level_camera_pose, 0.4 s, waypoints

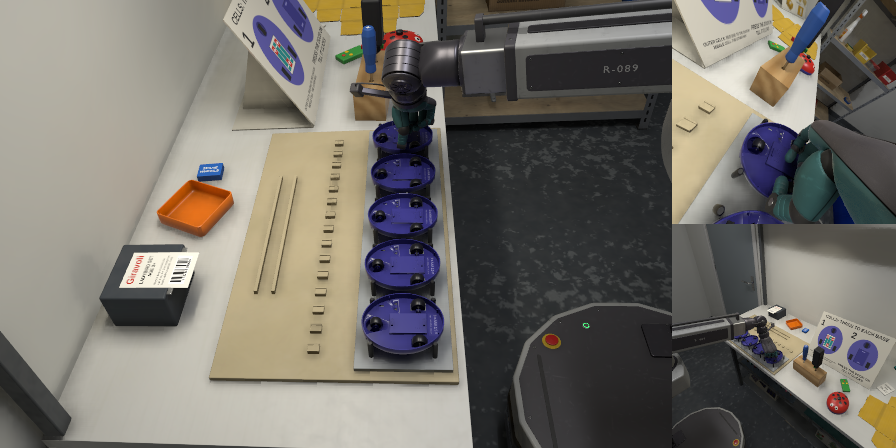R 67 731 982, -4 99 -15, 25 15 96, 6, tips 17 29 103, 18 65 104, 7 35 83, -9 31 75, -18 32 67. Base. Camera 778, -7 69 72, 100 10 0
R517683496496599485525515596006t500500500i500500500m500500500r500500500l500500500 B500500500

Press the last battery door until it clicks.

R517680496496599485525515596012t500496501i499504502m499501503r500501502l500501502
